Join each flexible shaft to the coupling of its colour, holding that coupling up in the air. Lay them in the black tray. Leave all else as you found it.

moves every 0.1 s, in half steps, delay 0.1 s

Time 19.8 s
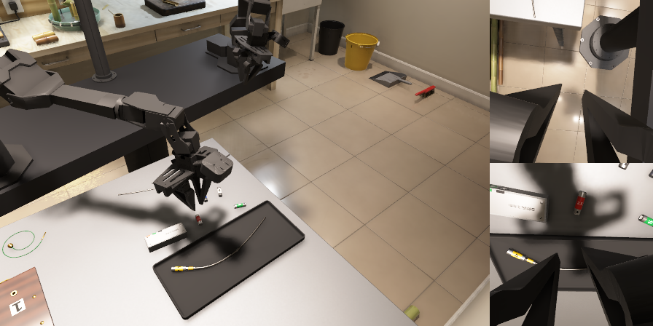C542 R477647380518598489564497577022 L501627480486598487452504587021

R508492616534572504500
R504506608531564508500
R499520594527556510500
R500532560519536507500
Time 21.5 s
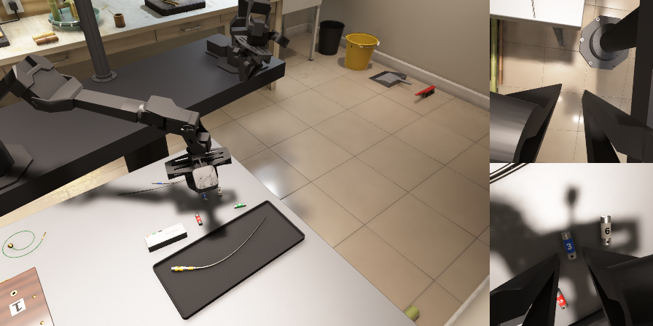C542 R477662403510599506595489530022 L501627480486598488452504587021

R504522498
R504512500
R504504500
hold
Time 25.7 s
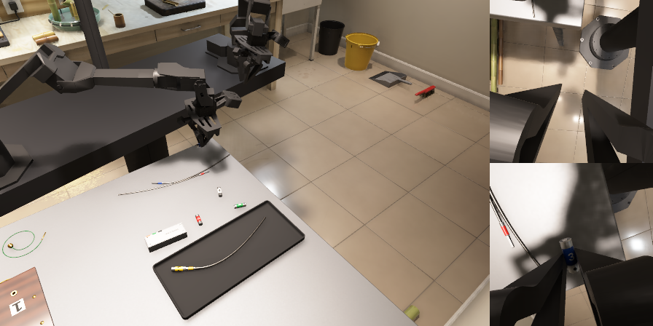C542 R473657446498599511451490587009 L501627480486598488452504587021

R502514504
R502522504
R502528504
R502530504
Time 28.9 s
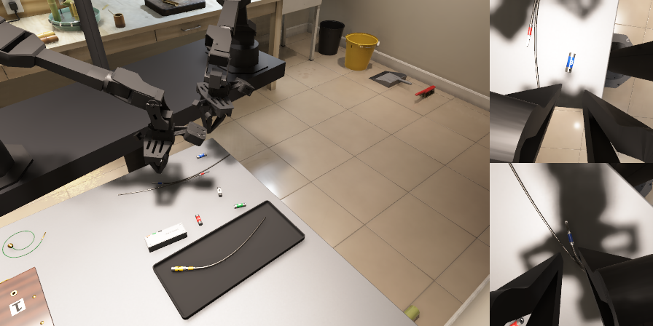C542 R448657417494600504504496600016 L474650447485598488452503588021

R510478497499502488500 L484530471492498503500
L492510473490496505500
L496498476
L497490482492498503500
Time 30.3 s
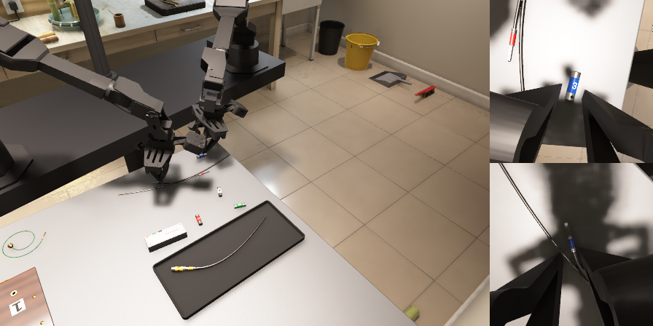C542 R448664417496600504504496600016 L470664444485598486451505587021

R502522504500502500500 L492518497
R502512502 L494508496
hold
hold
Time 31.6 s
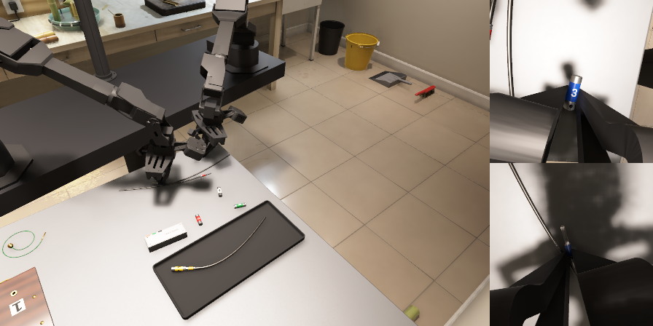C542 R448667416496600504505496600004 L470669444484598487452504587009

hold
R508472503502500494500 L495458488492500501500
R516442503501500490500 L495422480488500501500
R521414507 L494390478
R525388508 L494360478488498505500
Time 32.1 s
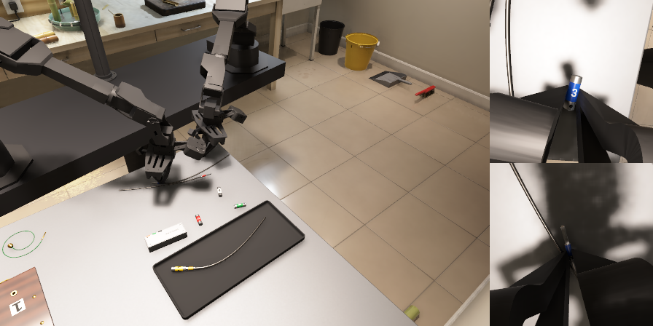C542 R448666417495600504506496600004 L470668444485598487452504587009

R535368514 L489346489491490519500
R537360519501498490500 L482350503498478532500
R542368529502498494500 L479366512504466550500
R545376535502498496500 L475380512507456564500
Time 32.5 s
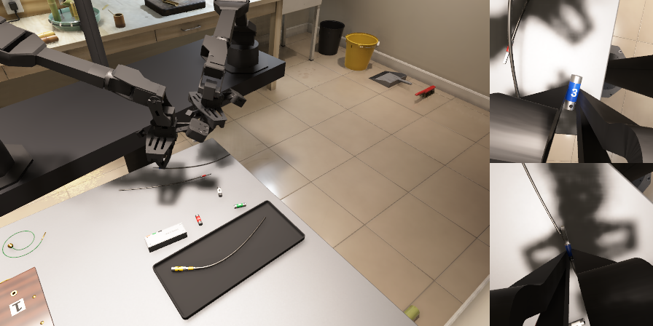C542 R451652418495600504505496600004 L468652445476596488446497584009

R547376539502498496500 L475394510509452572500
R543376537502498496500 L478400504509448574500
R535358520501508488500 L481400493509448574500
R530342498502522478500 L487400485507446574500
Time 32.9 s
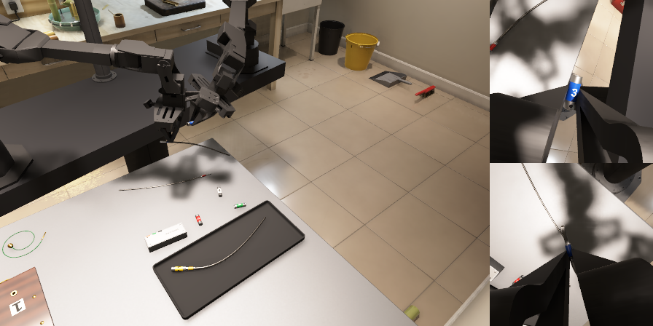C542 R457634423496600505504495600004 L464641447446583486432466565009

R530360472506544470500 L499400480507446574500
R533382452509562461500 L510398473507444574500
R538396437513574455500 L526396466507444572500
R539406431515578453500 L537400455507444570500
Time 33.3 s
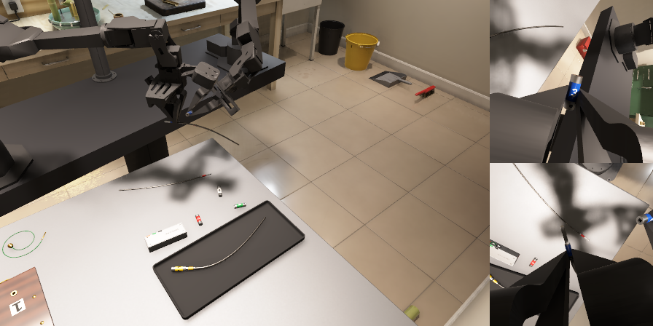C542 R462618420509599507529491595004 L463632445423558472436434540009

R535416433517576455500 L544418439508450558500
R532420438519574455500 L541440425507456546500
R528420442521572454500 L522456416504470532500
R524422444523570454500 L502466414500480522500
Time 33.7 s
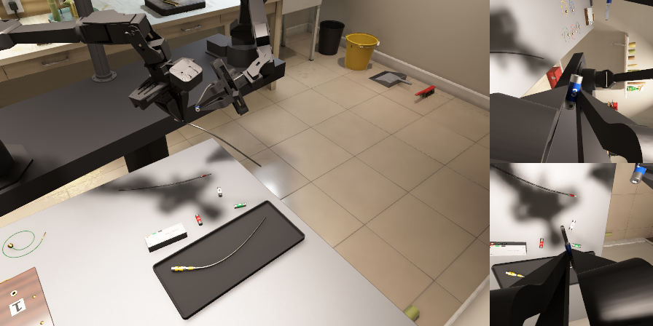C542 R469611409533594506564473572000 L470623435419537454451415518009

R521430454521562456500 L488462423495490514500
R512442469514542467500 L484464449
hold
L493474486
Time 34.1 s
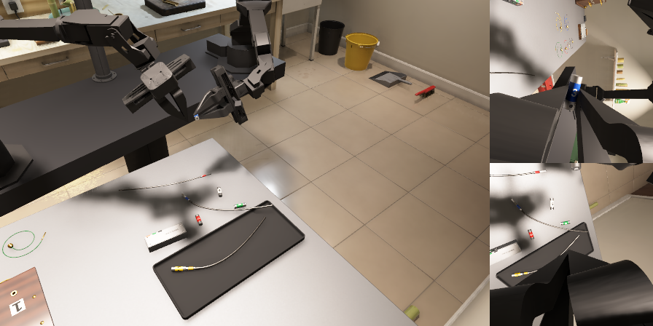C542 R472606402550587502577455544000 L469622425419531450456411514009

hold
hold
R500476500500500494500 L500470500494500500500
hold
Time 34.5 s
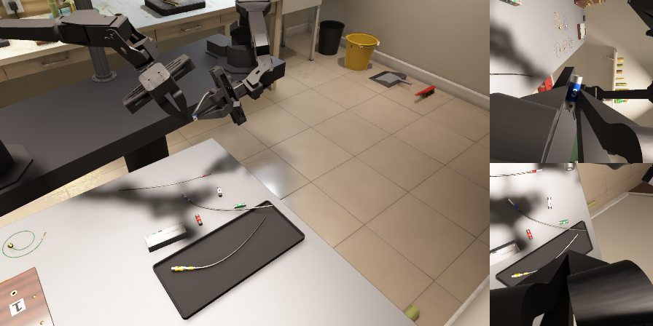C542 R472606402551586501577454544000 L469622425419531450457411515009

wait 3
R504486500498498498517 L496452502492496503500
R506502500496494502500 L492436505488492503500
R506530500493488513500 L489426509486484503500
R506558500492482523500 L485420515484476505500
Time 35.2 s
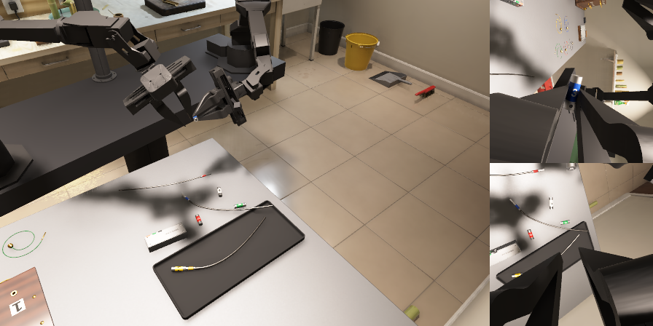C542 R472608401549587502577456545017 L469622425420531448457411514009

R502580502492478531500 L486432523488472505500
R498594502492476535500 L490448527492470503500
R494600502492476535500 L496456528494474500500
R490602501494476534500 L500460526494476500500
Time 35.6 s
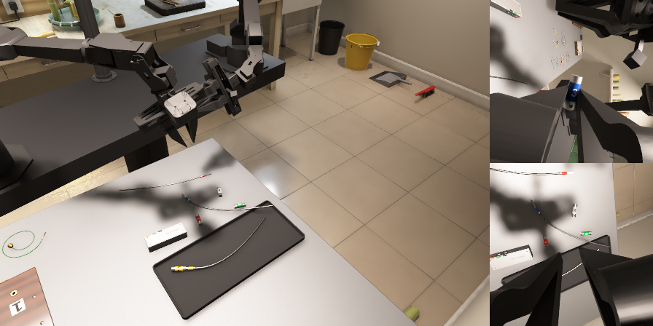C542 R472624401531595503578473556017 L467618428429529436455411510009

R488600499494478532500 L502462522494482500500
R488598497496480530500 L501462516494488500500
R488592499498484522500 L499460510
R490582501499488516500 L498458506494496502500
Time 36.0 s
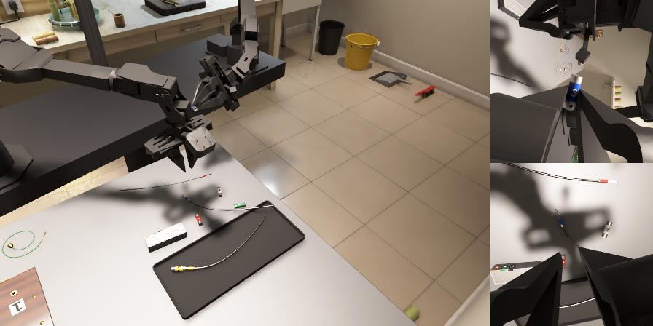C542 R469643401510599504575490566017 L467619431435530430454411505009

R494566502499494508500
R498552502
R502534502
R504520502
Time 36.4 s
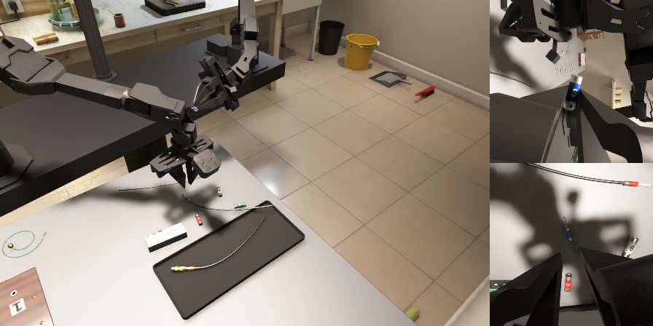C542 R467655401504600504573495568017 L467620431436530430454411504009

hold
hold
hold
hold
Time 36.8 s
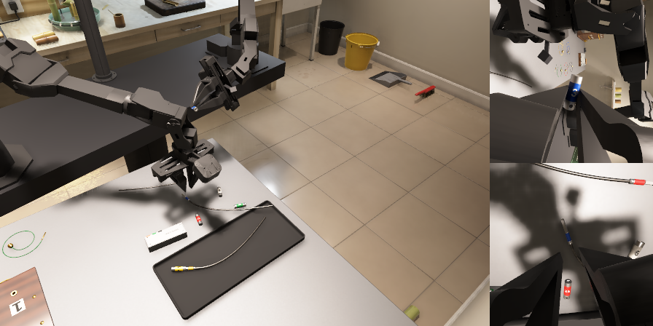C542 R468658401504600504573495568017 L467620431436530430454411504009

R504498502500498498500
R504502502500496498500
R504512500
R504520500500494500500
R504528500
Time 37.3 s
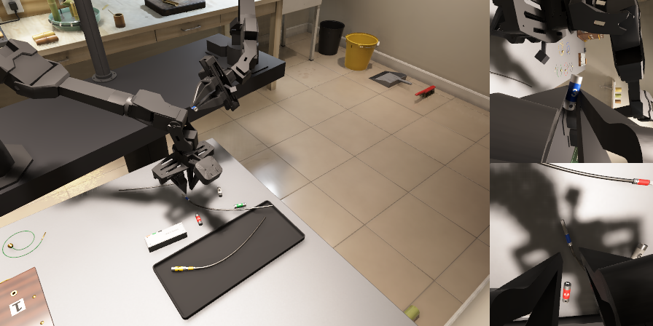C542 R468660401504600504572495569017 L467620431436530430454411504009

R504532498
R506526498
R506522498
R504514498
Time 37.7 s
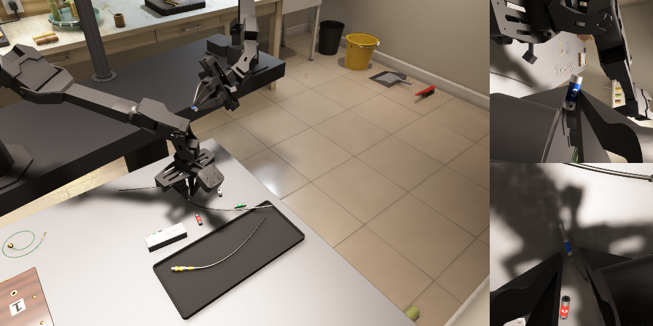C542 R468666401502600504571496570017 L467620431436530430454411504009

R504508498
hold
hold
R504496498500500498483
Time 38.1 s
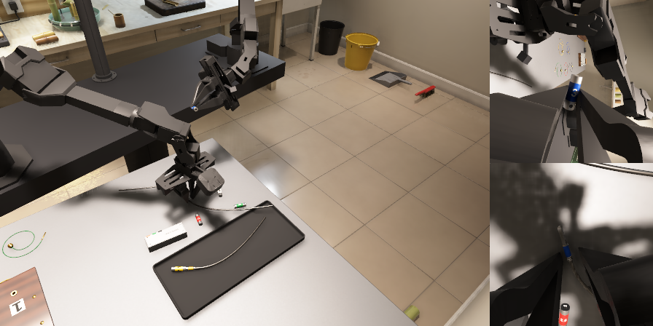C542 R468668401502600504571496571017 L467620432436530430454411504009

hold
hold
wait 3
R512462495500498494500
R522430496499498490500
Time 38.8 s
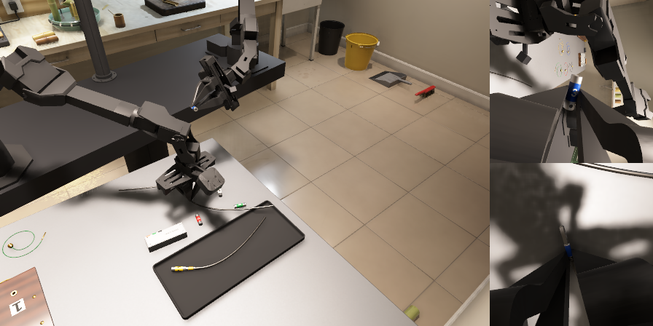C542 R468668402503600504571495571004 L467620432436530430454411504009

R526404498
R530386500 L498458500
R530382502499498490500 L495470490494500502500
R532384502499498492500 L494484476496500502500
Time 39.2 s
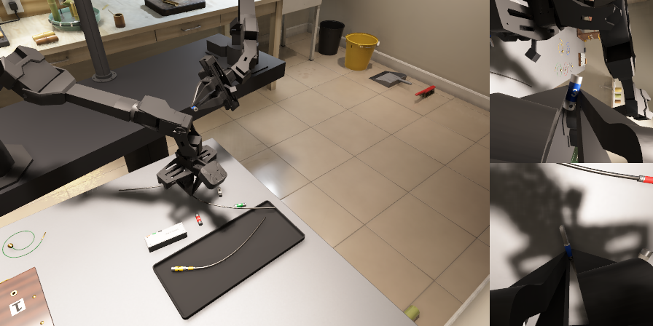C542 R469661401502600504570496571004 L467620432436530430454411504009

R542376501499500488500 L493490458
R548370503499500484500 L494496448498500500500
R546356503496500476500 L500486450
R540336503496500468500 L505476458496500500500
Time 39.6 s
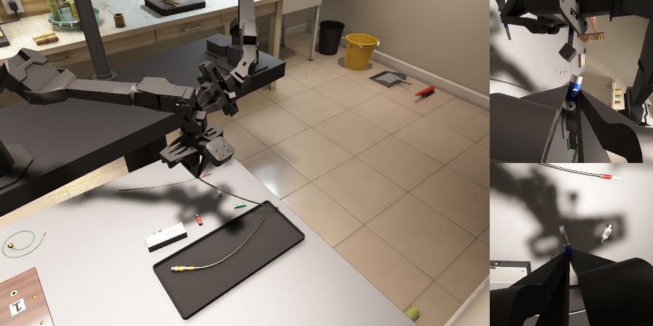C542 R475644401506600504570493571004 L467621426436531430455411503009

R529336506493504464500 L506472468
R519340507493512460500 L506472477
R511340513493522454500 L507474485
R507352520494530450500
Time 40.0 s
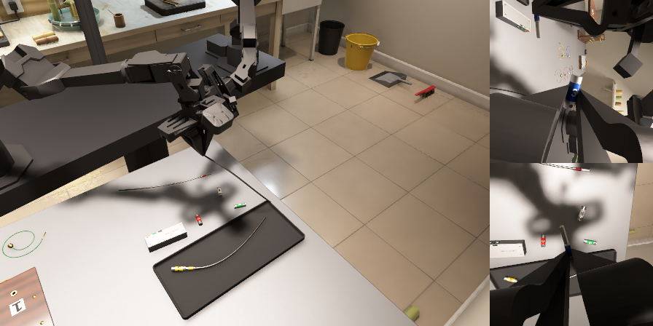C542 R479626401520598500571485569004 L467621422436531430454411503009

R502378528497532452500
R496402534497528456500
R490428535498518466500
R486448533498510476500
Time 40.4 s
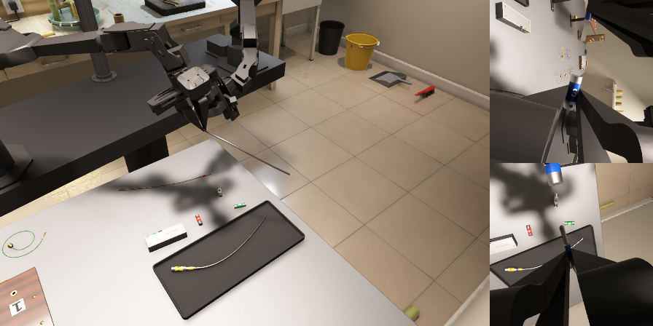C542 R480613405540591493578470555004 L467621421436531430454411503009

R486462525499504484500
R489466517
R493462509
hold
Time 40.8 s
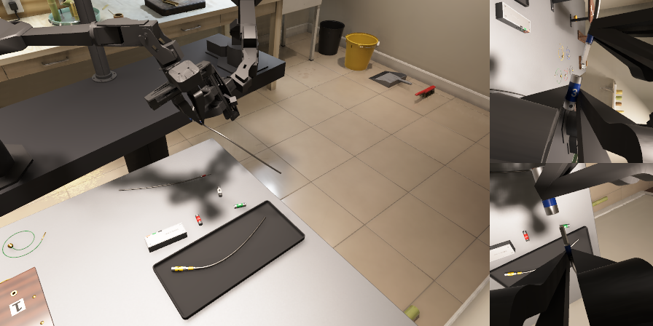C542 R478613410544590492578467553004 L467621421436531430454411503009

hold
hold
hold
hold
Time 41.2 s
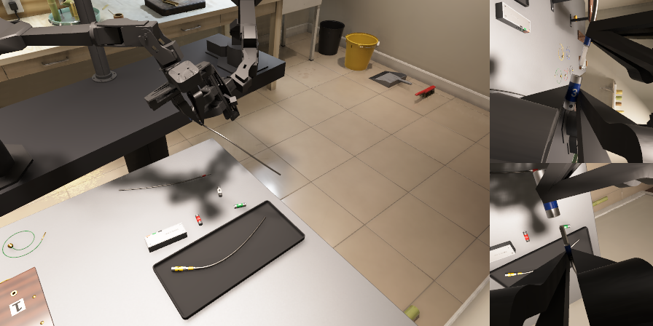C542 R478614410544590491578467553004 L467621421436531430454411503009

hold
hold
hold
R496456504501500490500
R494458506
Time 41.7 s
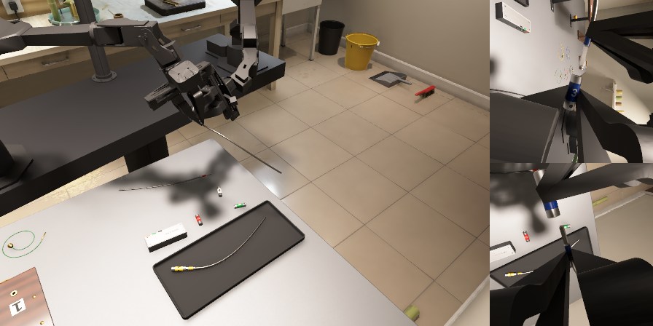C542 R478614410544590491578467553004 L467621421436531430454411503009

R495458508503500490500
R493458509
R493458509
R492458507501500490500
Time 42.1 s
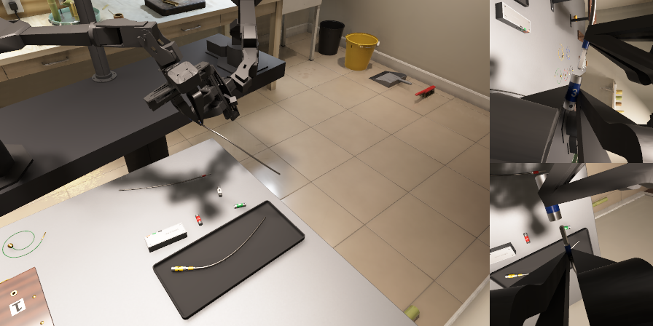C542 R478614410544590492578466553004 L467621421436531430454411503009

R494458506
R494458506501500490500
R492460507503500490500
R491460509
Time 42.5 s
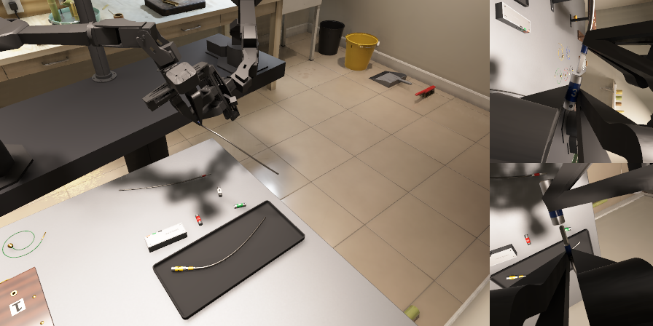C542 R477614411544589493578466552004 L467621421436531430454411503009

hold
hold
hold
hold
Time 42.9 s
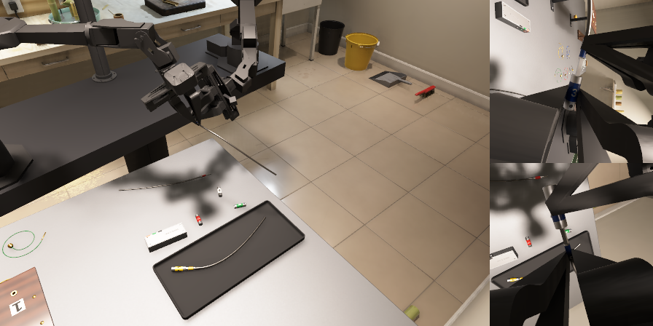C542 R476615411544589494578465552004 L467621421435531430454411503009

hold
hold
hold
R497458508 L508474493
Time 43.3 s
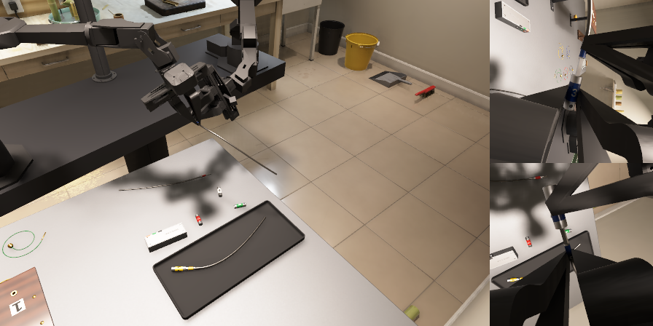C542 R476615411544589494578465552004 L467621421435531430454411503009

R497460510 L509472491494498504500
R495460516499498490500 L515470489494496504500
R496462522499496492500 L523470486
R494462532499494492500 L531468484494494500500
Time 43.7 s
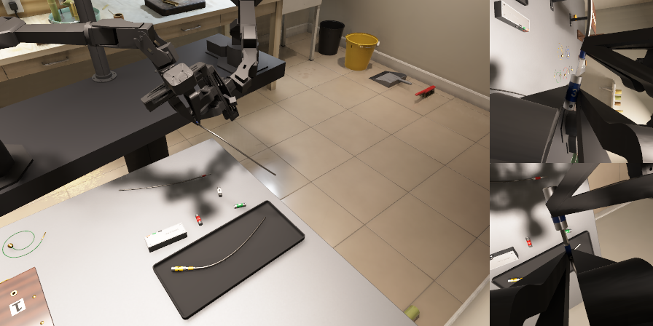C542 R476615411545589493578465551004 L467620421435530430455411503009

R493464541 L539468481494492500500
R491466549502492494500 L547466481494490500500
R492468555502490494500 L555466478494488502500
R491468565504488496500 L565466477492486503500
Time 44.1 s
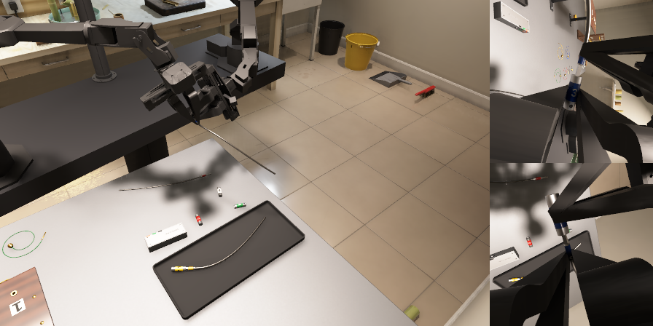C542 R476615412545589493578465551004 L467620421435531430455411503009

R491470573504486496500 L574466475492484501500
R491470575 L577466476
R493470571 L573466477
R494466553502490494500 L557468482494488502500
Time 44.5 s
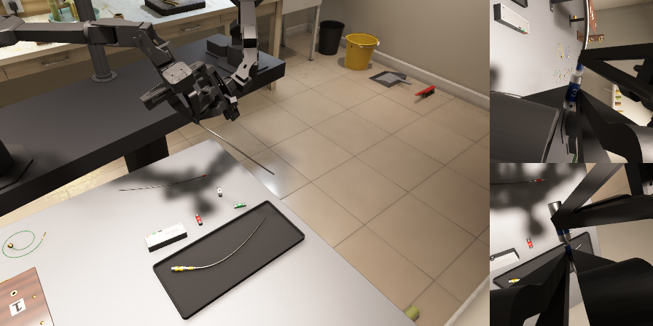C542 R475615413545589493578465552004 L468620420435531430455411503009

R497464536501492492500 L539470485494492502500
R497462518501496492500 L519472489494496502500
R498460504499498490500 L504474494494500502500
R500460496499500490500 L498474496
